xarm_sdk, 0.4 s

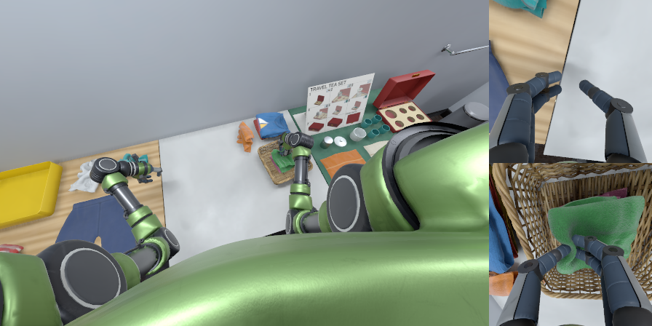R 497 -352 855, 8 1 -100, -99 -15 -8, 1, tips 0 -7 144, 12 10 146, -12 11 146. L 504 336 908, 14 0 -99, 18 -98 3, 26, tips 0 22 146, 12 -21 147, -12 -21 147. Base. Camera 93 -17 1682, 42 -12 -90, -27 -96 0
right.set_servo_cartesian([497.4, -352.1, 854.9, -175.2, -0.2, -81.5])
right.set_gripper_position(6)
right.move_thumb(0.0, -7.4, 143.9)
right.move_index(11.5, 10.2, 146.5)
right.move_middle(-11.5, 11.0, 146.0)
left.set_servo_cartesian([503.8, 336.4, 907.6, 178.5, -8.0, 10.8])
left.set_gripper_position(175)
left.move_thumb(0.0, 22.1, 145.9)
left.move_index(11.5, -21.3, 146.7)
left.move_middle(-11.5, -20.6, 146.5)
base.move(0.0, 0.0, 0.0)

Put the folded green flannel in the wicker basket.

right.set_servo_cartesian([502.1, -350.9, 850.7, -173.9, -0.1, -81.5])
right.set_gripper_position(0)
right.move_thumb(0.0, 17.9, 128.4)
right.move_index(11.5, -12.4, 135.2)
right.move_middle(-11.5, -10.4, 135.5)
left.set_servo_cartesian([503.8, 336.5, 907.6, 178.4, -8.0, 10.8])
left.set_gripper_position(176)
left.move_thumb(0.0, 21.8, 145.8)
left.move_index(11.5, -21.5, 146.8)
left.move_middle(-11.5, -20.7, 146.5)
base.move(0.0, 0.1, 0.0)
